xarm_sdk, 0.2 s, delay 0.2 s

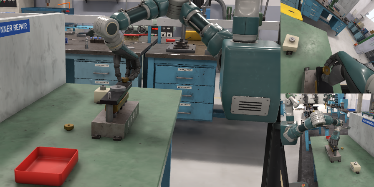R 465 -242 147, -1 1 -100, -55 -83 0, 26, tips 15 26 125, 21 67 126, 4 68 126, -13 68 122, -28 69 109. Base. Camera 172 1201 450, 15 -96 -24, -99 -16 2
arm.set_servo_cartesian([464.7, -241.5, 146.8, -179.7, 0.6, -33.7])
arm.set_gripper_position(233)
arm.move_thumb(14.8, 26.0, 124.8)
arm.move_index(21.0, 66.8, 125.7)
arm.move_middle(4.3, 67.9, 125.8)
arm.move_ring(-12.6, 67.5, 121.6)
arm.move_little(-27.7, 68.6, 109.3)
base.move(0.0, 0.0, 0.0)

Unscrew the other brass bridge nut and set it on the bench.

arm.set_servo_cartesian([464.4, -241.0, 144.7, -179.6, 0.6, -33.6])
arm.set_gripper_position(74)
arm.move_thumb(17.2, 48.6, 117.8)
arm.move_index(20.2, 56.2, 122.1)
arm.move_middle(4.3, 60.2, 123.1)
arm.move_ring(-12.6, 61.6, 121.7)
arm.move_little(-27.8, 64.1, 109.3)
